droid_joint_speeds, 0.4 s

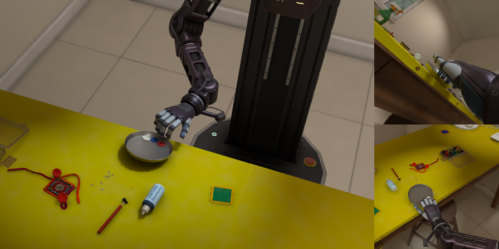R joints 1 27 -33 101 -65 -50 87, 513 -192 -12, 72 -24 -65, 64 -13 76, 0, tips 54 81 67, 19 67 88, 3 72 93, -11 65 89, -26 58 76. Torso joints 592. Camera 1629 145 1128, -71 -18 -68, -32 94 8

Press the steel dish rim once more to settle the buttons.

[0.02, 0.01, 0.00, 0.00, 0.02, 0.02, -0.01, 1.00, 0.000, 0.000, 0.000, 0.000, 0.000, 0.000, 0.002, -0.003, 0.000, 0.000, 0.000, 0.000, 0.000, 0.000, 0.000, 0.000]
